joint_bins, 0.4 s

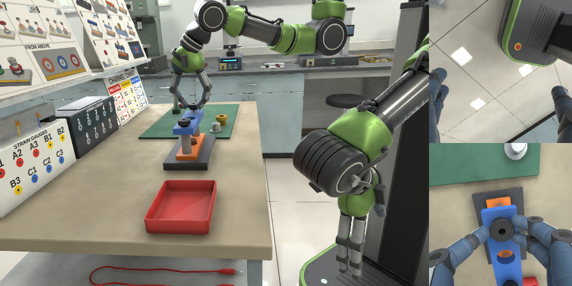R joints 16 1 107 -17 -74 -154, 499 -368 931, -2 2 -100, -74 67 3, 25, tips 0 -21 145, 12 22 146, -12 20 146. L joints -13 28 32 16 -114 25, 418 115 741, -30 7 -95, -94 -19 28, 126, tips 0 75 145, 12 -74 147, -12 -74 147. Torso joints 716. Base. Camera 884 341 1114, -50 -79 -36, -83 55 -5

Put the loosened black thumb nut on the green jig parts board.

128 129 128 129 126 127 17 128 132 126 128 123 127 128 123 127 128 128 128 128 128 128 255 128 128 128 128 128 128 128 128 128 128 128 128 128
